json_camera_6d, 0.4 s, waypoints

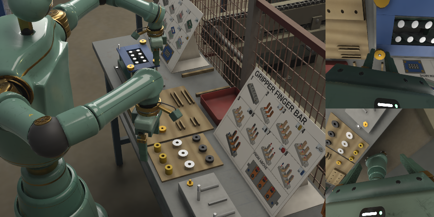R -37 100 1220, 2 80 61, -26 59 -77, 110. L -27 -203 1777, 3 79 61, -14 -60 79, 29. Base. Camera 1041, -2 -79 -61
{"right": {"position": [-0.037, 0.100, 1.220], "rotation": [0.966, 0.142, -0.216, -0.258, 0.589, -0.766], "gripper": 0.110}, "left": {"position": [-0.027, -0.203, 1.777], "rotation": [-0.989, 0.109, -0.097, -0.143, -0.598, 0.788], "gripper": 0.029}, "base": [0.000, 0.000, 0.000]}

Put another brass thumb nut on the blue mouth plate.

{"right": {"position": [-0.036, 0.100, 1.220], "rotation": [0.969, 0.135, -0.207, -0.247, 0.590, -0.769], "gripper": 0.110}, "left": {"position": [-0.027, -0.202, 1.777], "rotation": [-0.932, -0.196, 0.304, 0.360, -0.572, 0.736], "gripper": 0.044}, "base": [0.000, 0.000, -0.001]}
